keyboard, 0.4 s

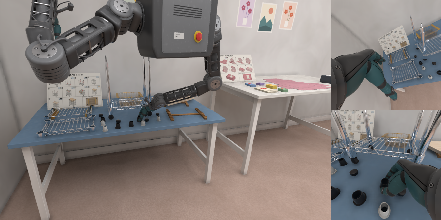R -171 503 1200, -51 85 -14, -28 0 96, 13, tips 15 28 124, 15 67 125, 6 44 66, -10 42 58. L -502 29 913, 0 100 0, 54 0 -84, 96, tips 15 12 123, 21 -106 124, 4 -106 125, -13 -107 122. Base. Camera 529, 1 34 94, 100 -2 0

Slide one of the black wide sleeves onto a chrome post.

R> d33 r44 w7 x13 thumb 0 3 -1 index 0 -1 -1 middle 0 0 -1 ring 0 1 -1
